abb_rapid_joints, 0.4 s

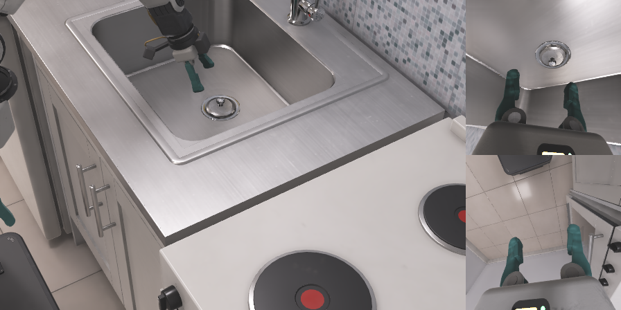R joints -32 23 4 102 -2 55 38, 396 69 232, 1 0 -100, 0 100 0, 72. L joints 89 38 -2 109 49 24 -90, 103 629 107, 28 28 -92, -71 71 1, 72. Torso joints 618. Camera 1215 15 1113, -60 38 -70, 52 85 1
T_ROB_R: MoveAbsJ [-32.4,22.9,4.5,101.6,-2.1,55.1,37.8], vmax, fine, tool0;
T_ROB_R: g_MoveTo 72.0;
T_ROB_L: MoveAbsJ [89.4,38.2,-2.4,108.6,49.0,23.9,-89.9], vmax, fine, tool0;
T_ROB_L: g_MoveTo 72.0;
Set_torso [618.2];

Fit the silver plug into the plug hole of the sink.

T_ROB_R: MoveAbsJ [-32.5,22.9,4.5,101.5,-2.2,55.1,37.9], vmax, fine, tool0;
T_ROB_L: MoveAbsJ [86.9,30.4,-4.3,114.8,46.9,25.5,-86.6], vmax, fine, tool0;
